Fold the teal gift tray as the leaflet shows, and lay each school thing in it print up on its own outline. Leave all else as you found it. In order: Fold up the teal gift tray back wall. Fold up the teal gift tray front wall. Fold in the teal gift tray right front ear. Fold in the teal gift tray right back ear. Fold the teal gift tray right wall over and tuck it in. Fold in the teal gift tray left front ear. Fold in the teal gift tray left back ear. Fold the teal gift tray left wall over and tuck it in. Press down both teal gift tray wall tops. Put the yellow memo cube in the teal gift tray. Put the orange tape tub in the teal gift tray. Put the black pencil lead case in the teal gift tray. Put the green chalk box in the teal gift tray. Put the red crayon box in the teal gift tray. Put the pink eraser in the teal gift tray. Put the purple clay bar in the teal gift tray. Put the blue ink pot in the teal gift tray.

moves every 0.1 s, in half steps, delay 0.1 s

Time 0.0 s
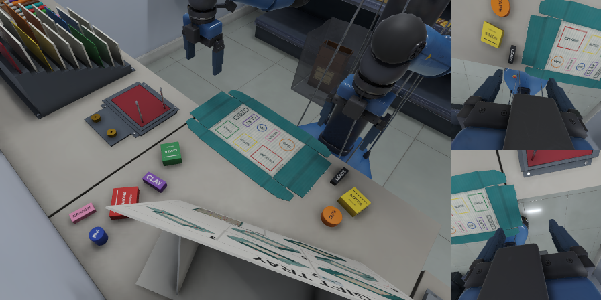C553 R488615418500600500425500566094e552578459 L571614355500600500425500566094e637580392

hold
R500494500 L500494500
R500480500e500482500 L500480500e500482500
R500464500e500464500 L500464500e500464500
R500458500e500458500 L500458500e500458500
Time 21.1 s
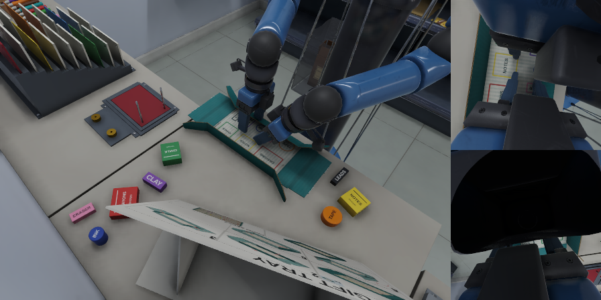C553 R522641386498600497432497426061e547576463 L530642375462586534568501573033e624577385

hold
hold
hold
R494514497
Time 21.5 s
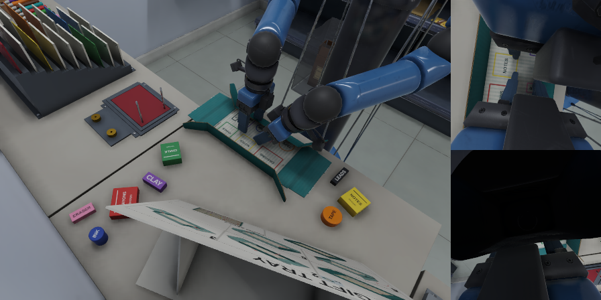C553 R522641386498600497432496427061e547576463 L530642375462586534568501573033e624577385

hold
hold
hold
hold
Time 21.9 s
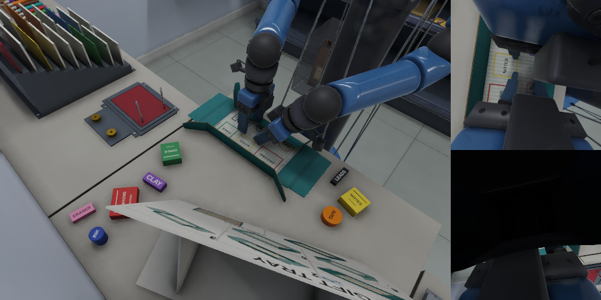C553 R522642385497600497432496427060e547576463 L530642375462586534568501573033e624577385

hold
hold
R486482496502510498460
R478456497507520495460
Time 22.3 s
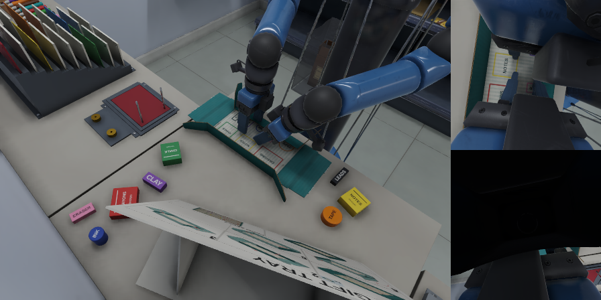C553 R521640385498600498430497429060e547576462 L530642375462586534568501573033e624577385

R488446525505528497460
R506452559502534498500
R513472581500538498460
R510492584500538500460 L505524505
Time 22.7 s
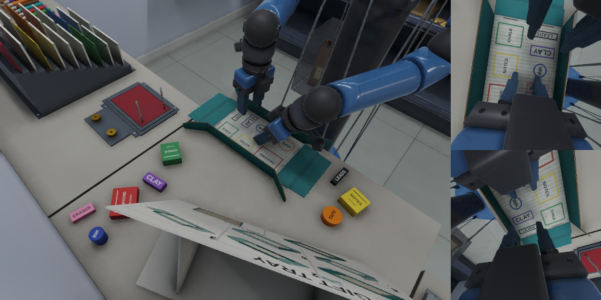C553 R521630396500600500415500448029e551575470 L530642375462586534568501573033e625577385

R505500581500536500471 L505518505
R503504577500536500500 L505512505
R505514579502538500500
R507526578502536500500
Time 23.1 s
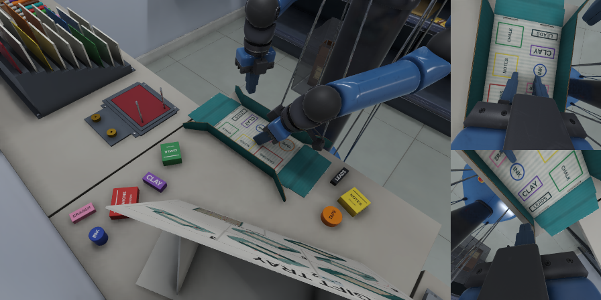C553 R523631414500600500403500474000e561569485 L530642375463586534568501573033e625577385

R503542551500536500500
R489552519500536500500
R463536505500536500500 L504512503
R439514501500536500500
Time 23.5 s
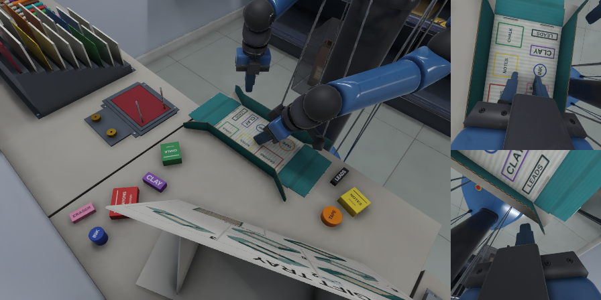C553 R520640421500600500400500502000e568568484 L530642376462586534568501573034e625577385

R430504484500538500500
R433502462502538500500
R449500448502536500500
R470500439500536500500
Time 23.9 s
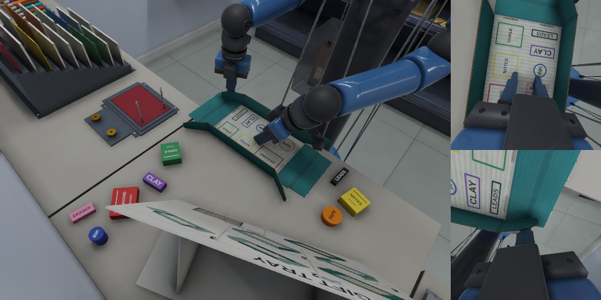C553 R506641414500600500405500531000e562573471 L530642376463586534568501573034e625577385

R496500431500536500500
R518500428500536500500
R535500440500536500500
R544500458498534500500
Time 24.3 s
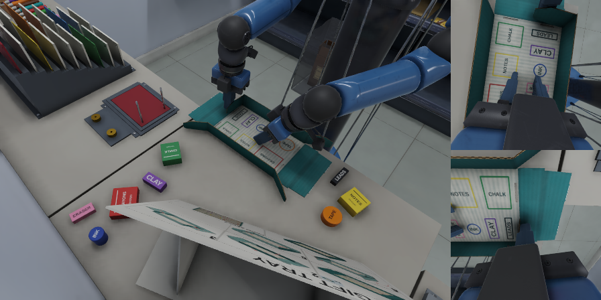C553 R509641400500600501417499556000e553575466 L530642376463586534568501573034e625577385

R554500477498524500500
R555502496498512500500
R534502501
R510500501500502498500
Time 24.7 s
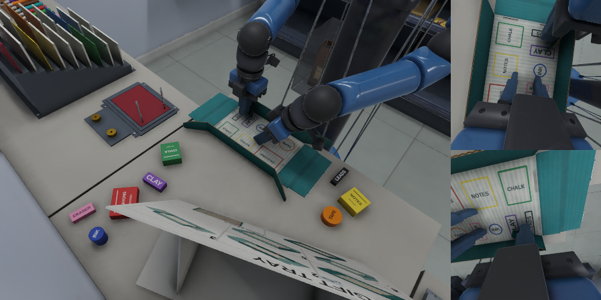C553 R519641397499600500424499565000e551575470 L530642376463586534568501573034e625577385

R500500500
hold
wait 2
R500500500
R502500500
